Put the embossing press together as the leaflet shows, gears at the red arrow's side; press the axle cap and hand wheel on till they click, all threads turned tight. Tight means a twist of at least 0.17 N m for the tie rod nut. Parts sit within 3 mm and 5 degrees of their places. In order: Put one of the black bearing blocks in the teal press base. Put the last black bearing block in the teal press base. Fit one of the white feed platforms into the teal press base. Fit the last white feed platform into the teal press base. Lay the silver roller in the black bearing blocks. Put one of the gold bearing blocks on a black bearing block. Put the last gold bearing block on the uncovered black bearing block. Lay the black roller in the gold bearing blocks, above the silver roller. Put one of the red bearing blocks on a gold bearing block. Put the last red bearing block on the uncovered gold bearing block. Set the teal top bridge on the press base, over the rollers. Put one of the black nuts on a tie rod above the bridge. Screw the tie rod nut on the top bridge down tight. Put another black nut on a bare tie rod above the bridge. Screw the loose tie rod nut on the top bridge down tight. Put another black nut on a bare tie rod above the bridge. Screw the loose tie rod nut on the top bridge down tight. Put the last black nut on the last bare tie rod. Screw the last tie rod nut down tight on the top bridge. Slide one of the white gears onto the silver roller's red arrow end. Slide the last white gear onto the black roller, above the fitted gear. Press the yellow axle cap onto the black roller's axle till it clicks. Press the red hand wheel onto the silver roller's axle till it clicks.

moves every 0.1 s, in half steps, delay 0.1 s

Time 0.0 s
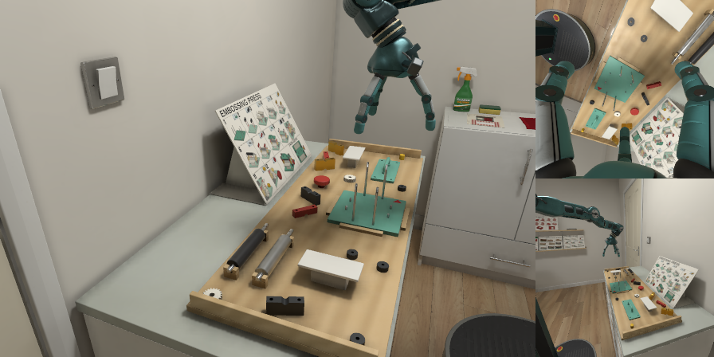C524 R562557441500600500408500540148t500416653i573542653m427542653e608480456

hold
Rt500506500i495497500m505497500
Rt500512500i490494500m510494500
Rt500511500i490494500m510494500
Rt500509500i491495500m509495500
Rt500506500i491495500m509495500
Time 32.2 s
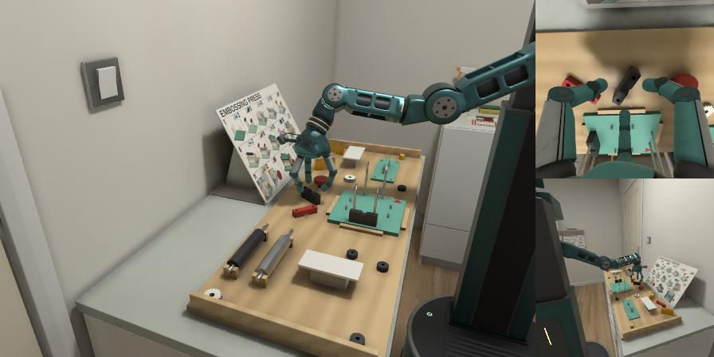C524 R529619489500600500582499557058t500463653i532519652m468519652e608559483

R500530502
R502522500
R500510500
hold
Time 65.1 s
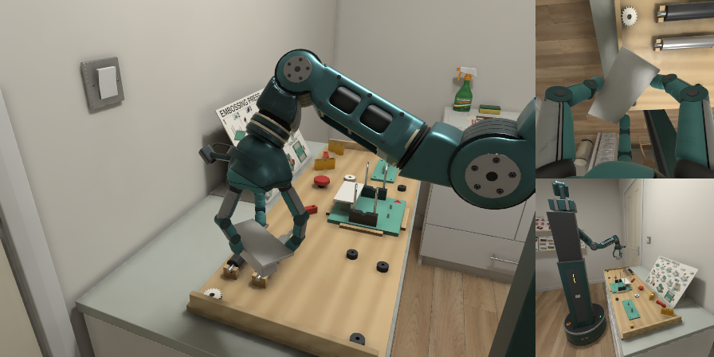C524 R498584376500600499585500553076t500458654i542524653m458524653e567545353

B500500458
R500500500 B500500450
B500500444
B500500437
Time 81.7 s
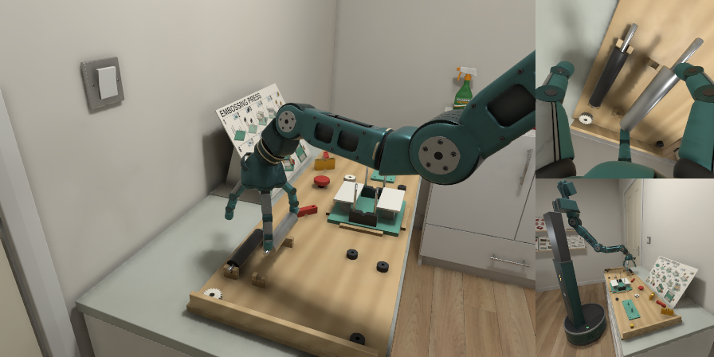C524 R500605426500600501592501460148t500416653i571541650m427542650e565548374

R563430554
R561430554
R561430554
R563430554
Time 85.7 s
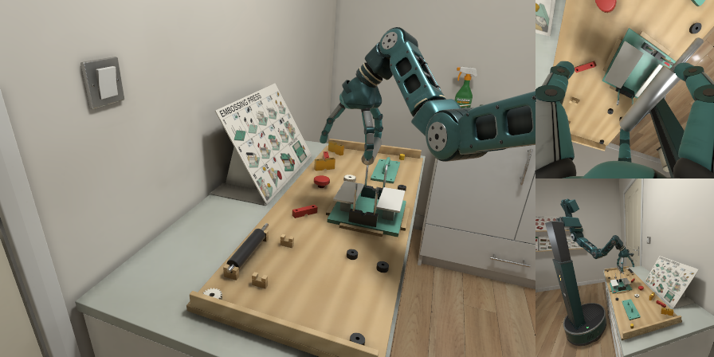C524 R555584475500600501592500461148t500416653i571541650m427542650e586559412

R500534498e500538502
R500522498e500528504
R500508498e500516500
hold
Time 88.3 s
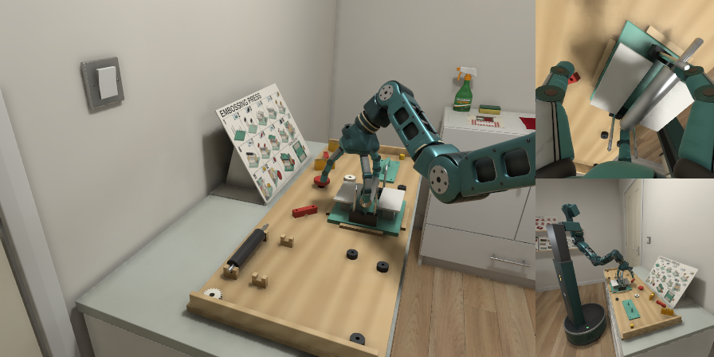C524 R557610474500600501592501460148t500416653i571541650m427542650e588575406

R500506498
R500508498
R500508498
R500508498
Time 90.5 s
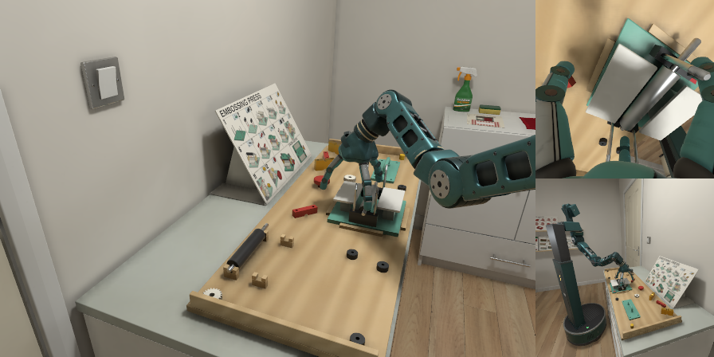C524 R557615474500600501592500460148t500415653i586550644m413550642e588577405

Rm507496506
Ri497498503
hold
hold
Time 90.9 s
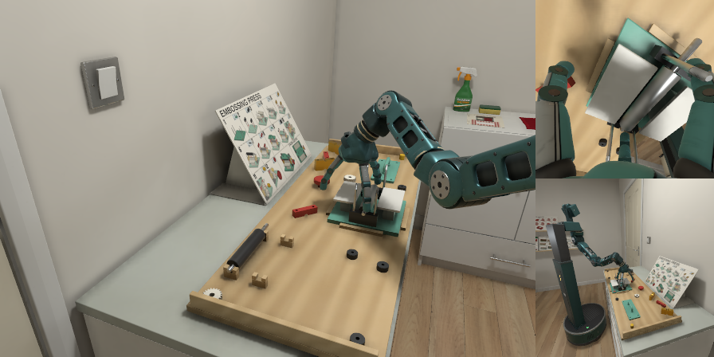C524 R557615474500600501592500460148t500416653i580546649m420546649e588577405

R500488500
R500474500
R500456500
R500444498
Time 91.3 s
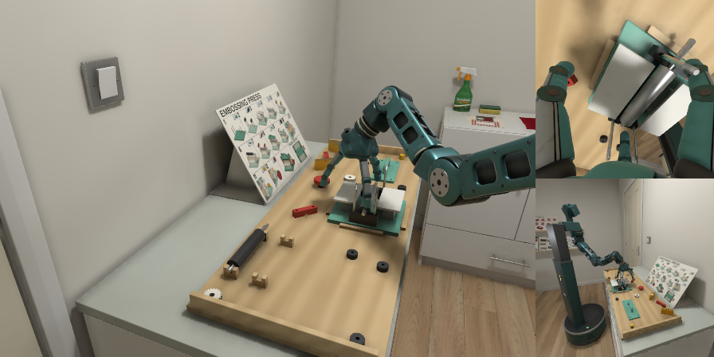C524 R557610474500600501592500460148t500416653i580546649m421546649e588575406

R500432498
R500428500
R500436500
R500450500
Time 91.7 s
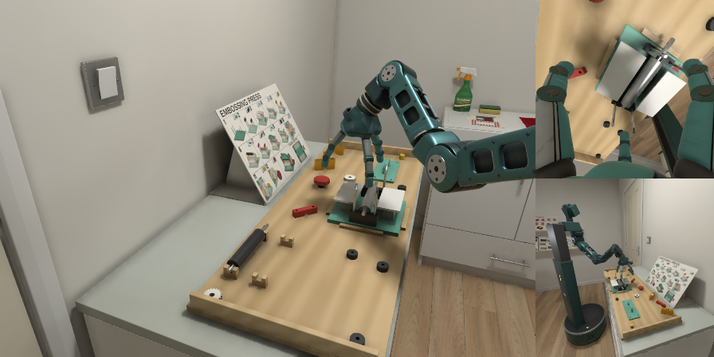C524 R557595474500600501592501460148t500416653i580546649m421546649e587569410

R500472500
R500490500
hold
hold
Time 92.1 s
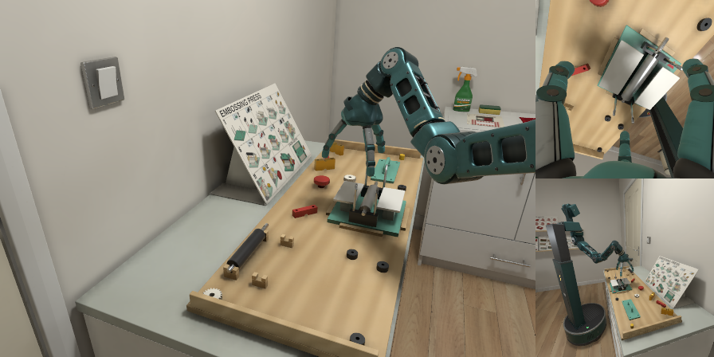C524 R557592474500600501592500460148t500416653i580546649m421546649e587567411

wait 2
B500500502
B500500508
B500500518
B500500529
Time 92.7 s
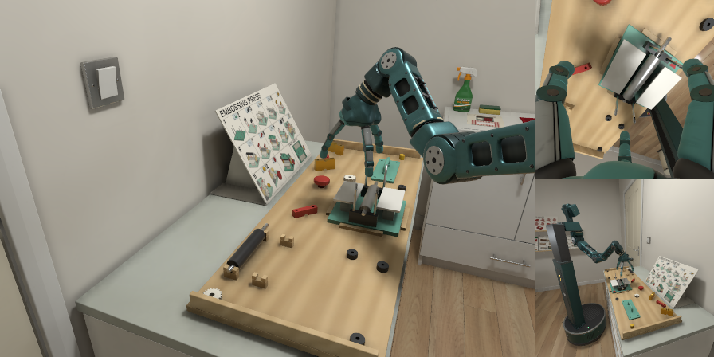C524 R555592473500600501592500461148t500416653i580546649m421546649e586567411

R498500498 B500500539
B500500547
R498500498 B500500554
B500500561
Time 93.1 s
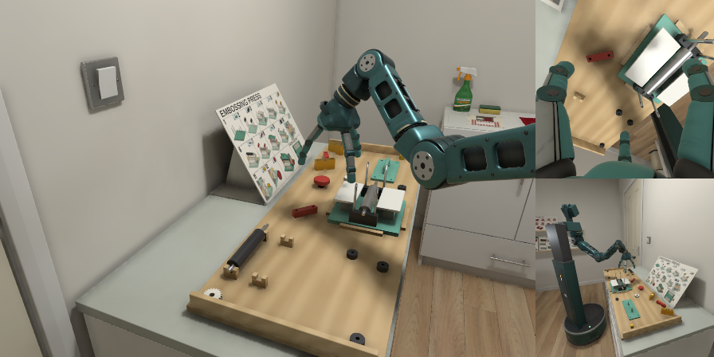C524 R536592461500600501597500475148t500416653i580546649m421546649e576567404

B500500567
R498498498 B500500571
B500500575
B500500578
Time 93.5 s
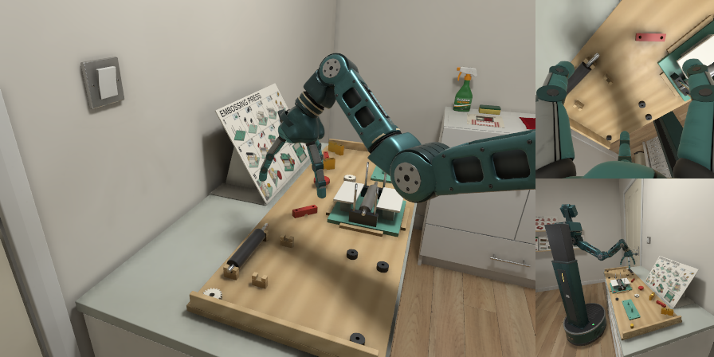C524 R512592439500600501600500497148t500416653i580546649m421546649e563567392

B500500580
B500500579
B500500578
B500500575
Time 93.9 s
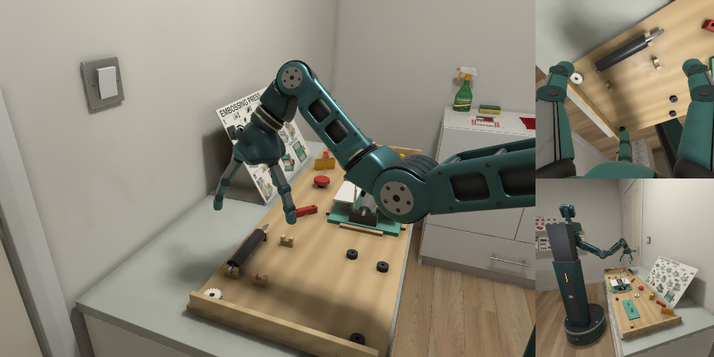C524 R494592413500600501598500518148t500416653i580546649m421546649e555567380

B500500572
B500500567
B500500562
B500500555
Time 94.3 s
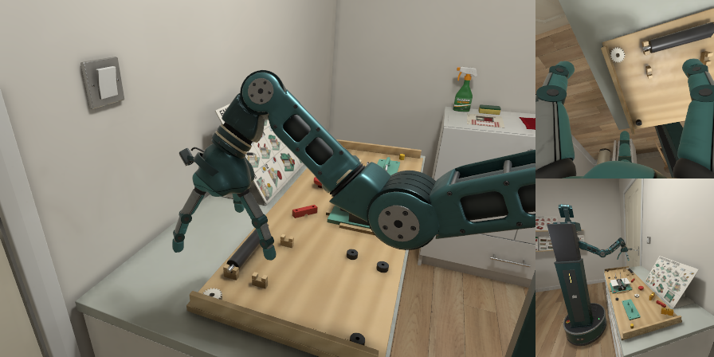C524 R480591380499600501591500541148t500416653i580546649m421546649e547567360

R502500502 B500500547
B500500538
B500500529
R500500502 B500500519
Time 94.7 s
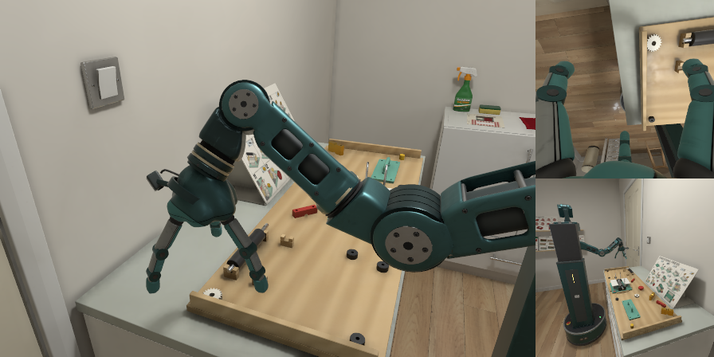C524 R477592362499600501586500552148t500416653i580546649m421546649e546567350

B500500509
R500500502 B498500502
B494500500
B488500499
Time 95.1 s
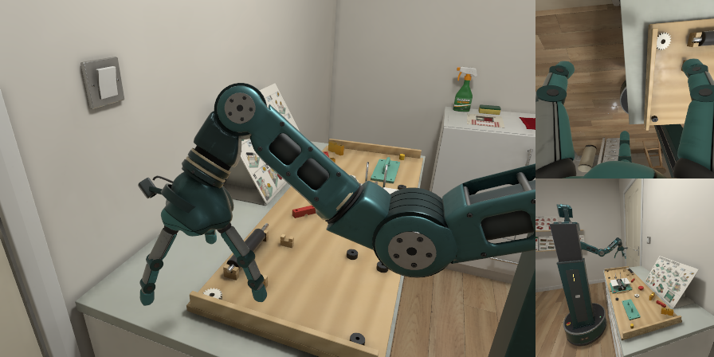C524 R477592361499600501585500553148t500416653i580546649m421546649e546567350

B481500499
B475500499
B469500500
B463500500
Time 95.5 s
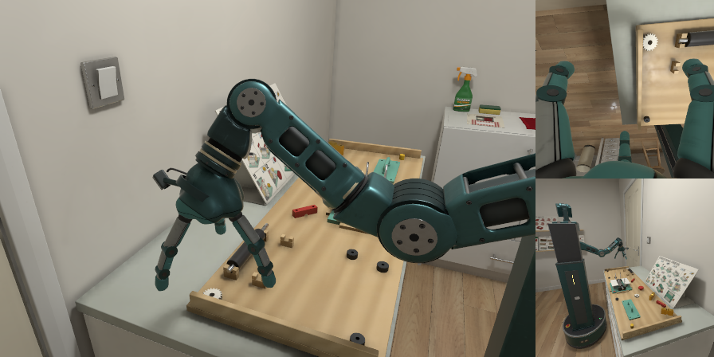C524 R481592371499600501585500553148t500416653i580546649m421546649e550567360

B458500500
B453500500
B449500500
B444500500
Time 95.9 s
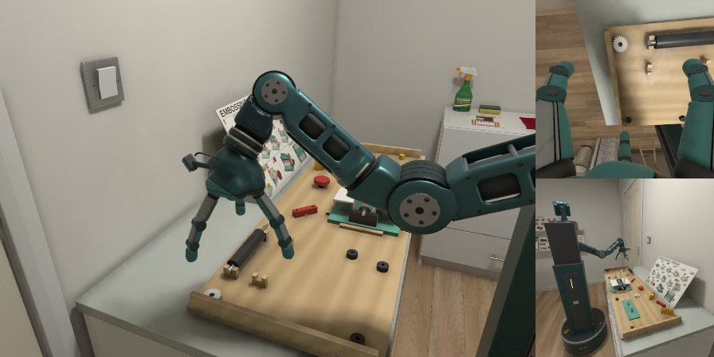C524 R490592389499600501585500553148t500416653i580546649m421546649e559567378

B440500499
B437500499
B434500499
B432500500
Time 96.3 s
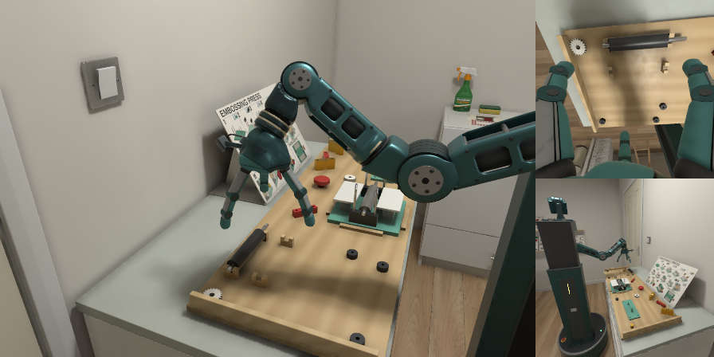C524 R500592411499600501585500553148t500416653i580546649m421546649e567567397

B430500500
B429500500
B428500499
B428500499
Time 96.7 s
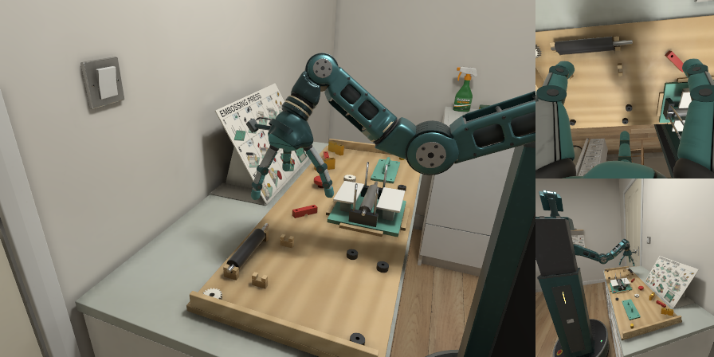C524 R513592439499600501585500553148t500416653i580546649m421546649e580567425

B428500499
B429500500
B431500500
B433500500
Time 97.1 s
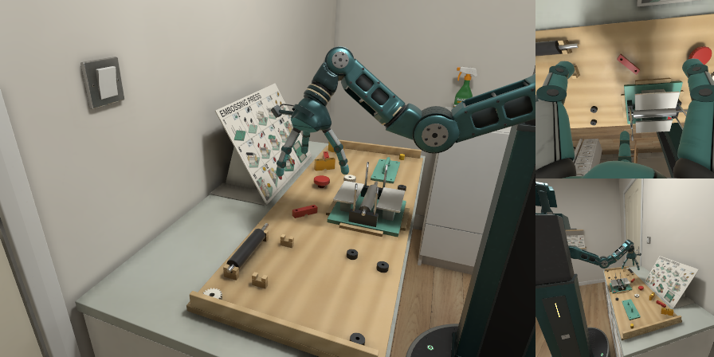C524 R528592472499600500585500553148t500416653i580546649m421546649e597567461

B435500499
B438500499
B442500500
B446500500
